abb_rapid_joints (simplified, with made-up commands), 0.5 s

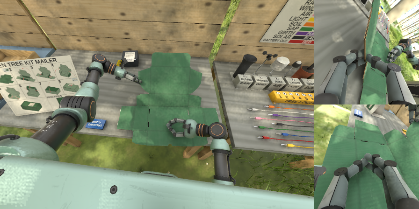R joints -12 -3 110 57 -82 -12, 402 -26 44, 23 85 -47, 93 -4 37, 0, tips 0 -6 144, 12 3 146, -12 3 146. L joints 48 14 39 71 -100 36, 628 173 128, -2 -89 -45, -73 -30 61, 0, tips 0 6 142, 12 -8 145, -12 -9 145. Torso joints 711. Base. Head 7 56. Camera 124 9 660, 55 7 -83, 12 -99 0
T_ROB_R: MoveAbsJ [-12.4,-2.7,110.4,57.4,-81.6,-11.6], v10, fine, tool0;
T_ROB_R: g_MoveTo 0.0;
T_ROB_R: Set_thumb [0.0,-5.8,144.3];
T_ROB_R: Set_index [11.5,3.0,146.2];
T_ROB_R: Set_middle [-11.5,2.8,145.9];
T_ROB_L: MoveAbsJ [48.4,14.2,38.8,71.5,-99.9,36.0], v10, fine, tool0;
T_ROB_L: g_MoveTo 0.0;
T_ROB_L: Set_thumb [0.0,5.9,141.9];
T_ROB_L: Set_index [11.5,-7.8,145.2];
T_ROB_L: Set_middle [-11.5,-8.6,144.8];
Set_torso [711.1];
Set_base [0.0,0.0,0.0];
Set_head [6.9,56.2];

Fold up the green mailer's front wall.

T_ROB_R: MoveAbsJ [-12.5,-2.8,110.5,57.3,-81.6,-11.6], v30, fine, tool0;
T_ROB_R: Set_thumb [0.0,-5.5,143.9];
T_ROB_R: Set_index [11.5,1.8,145.7];
T_ROB_R: Set_middle [-11.5,1.6,145.6];
T_ROB_L: MoveAbsJ [54.3,13.7,28.2,68.7,-101.0,30.1], v100, fine, tool0;
T_ROB_L: Set_thumb [0.0,-12.0,131.3];
T_ROB_L: Set_index [11.5,6.2,138.9];
T_ROB_L: Set_middle [-11.5,7.4,136.8];
Set_base [6.4,-30.1,2.5];
Set_head [6.8,56.2];
